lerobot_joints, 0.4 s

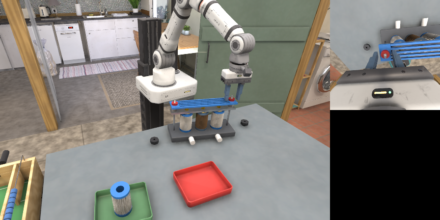R joints -5 27 92 0 61 23, 614 45 176, 0 0 -100, -31 -95 0, 41. Torso joints 494. Camera 1187 -577 583, -76 40 -51, 46 89 0
{"j1.pos": -4.7, "j2.pos": 26.7, "j3.pos": 92.0, "j4.pos": 0.0, "j5.pos": 61.4, "j6.pos": 22.8, "grip.pos": 37, "t1.pos": 493.9}

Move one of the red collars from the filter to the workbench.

{"j1.pos": -4.7, "j2.pos": 26.7, "j3.pos": 91.9, "j4.pos": 0.0, "j5.pos": 61.5, "j6.pos": 22.8, "grip.pos": 1, "t1.pos": 493.9}
